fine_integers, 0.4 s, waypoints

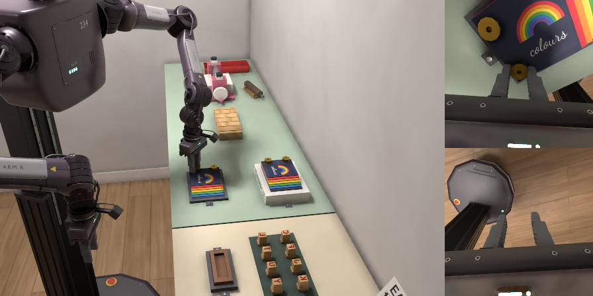R 262 -255 106, -3 0 -100, 31 -95 -1, 36. L 315 293 42, 0 0 -100, -18 -98 0, 24. Base. Camera 890 -918 913, -31 80 -51, 94 35 -2
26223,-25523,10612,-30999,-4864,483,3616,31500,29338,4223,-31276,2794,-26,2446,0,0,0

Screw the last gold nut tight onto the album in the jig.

26239,-25512,10601,-30990,-4863,481,3616,31618,29185,4254,-28279,13646,-18,0,14,15,0
